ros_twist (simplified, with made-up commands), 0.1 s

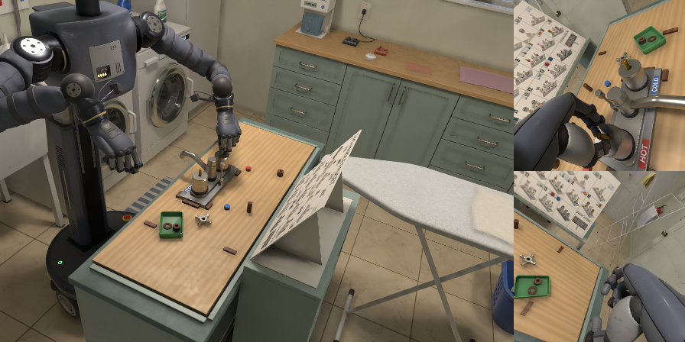R 507 -293 1124, 0 0 -100, 100 9 0, 21, tips 16 22 107, 17 71 108, 6 44 74, -10 40 66, -22 38 59. L 498 155 967, 0 0 -100, -81 58 0, 8, tips 15 -34 123, 23 -57 124, 6 -57 124, -10 -42 58, -21 -41 53. Base. Camera 1193 -858 1774, -39 72 -58, 83 55 12

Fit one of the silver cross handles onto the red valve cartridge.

right_twist: {linear: {x: 0.000, y: 0.000, z: 0.000}, angular: {x: 0.00, y: 0.00, z: 0.00}}
right_gripper: {position: 0.021}
right_thumb: {thumb_x: 0.000, thumb_y: 0.000, thumb_z: 0.000}
right_index: {index_x: 0.000, index_y: 0.000, index_z: 0.000}
right_middle: {middle_x: 0.000, middle_y: 0.000, middle_z: 0.000}
right_ring: {ring_x: 0.000, ring_y: 0.000, ring_z: 0.000}
right_little: {little_x: 0.000, little_y: 0.000, little_z: 0.000}
left_twist: {linear: {x: 0.000, y: 0.000, z: 0.000}, angular: {x: 0.00, y: 0.00, z: 0.00}}
left_gripper: {position: 0.014}
left_thumb: {thumb_x: 0.000, thumb_y: 0.000, thumb_z: 0.000}
left_index: {index_x: 0.000, index_y: 0.000, index_z: 0.000}
left_middle: {middle_x: 0.000, middle_y: 0.000, middle_z: 0.000}
left_ring: {ring_x: 0.000, ring_y: 0.000, ring_z: 0.000}
left_little: {little_x: 0.000, little_y: 0.000, little_z: 0.000}
cmd_vel: {linear: {x: 0.000, y: 0.000}, angular: {z: 0.00}}
